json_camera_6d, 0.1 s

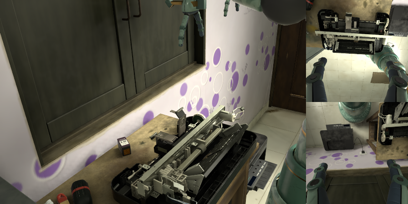R 266 -308 975, 7 89 44, -61 39 -69, 83, tips 0 -49 96, 0 49 97. L 94 -157 702, 7 89 44, 60 -39 69, 83, tips 0 49 96, 0 -49 97. Camera 560, -7 -89 -44
{"right": {"position": [0.266, -0.308, 0.975], "rotation": [0.792, 0.219, -0.570, -0.606, 0.394, -0.691], "gripper": 0.083, "thumb": [0.000, -0.049, 0.096], "index": [0.000, 0.049, 0.097]}, "left": {"position": [0.094, -0.157, 0.702], "rotation": [-0.793, -0.216, 0.570, 0.605, -0.394, 0.692], "gripper": 0.083, "thumb": [0.000, 0.049, 0.096], "index": [0.000, -0.049, 0.097]}}

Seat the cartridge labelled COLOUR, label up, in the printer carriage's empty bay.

{"right": {"position": [0.266, -0.308, 0.975], "rotation": [0.793, 0.219, -0.569, -0.605, 0.394, -0.692], "gripper": 0.083, "thumb": [0.000, -0.049, 0.096], "index": [0.000, 0.049, 0.097]}, "left": {"position": [0.088, -0.154, 0.711], "rotation": [-0.749, -0.248, 0.614, 0.660, -0.354, 0.662], "gripper": 0.068, "thumb": [0.000, 0.038, 0.098], "index": [0.000, -0.040, 0.100]}}
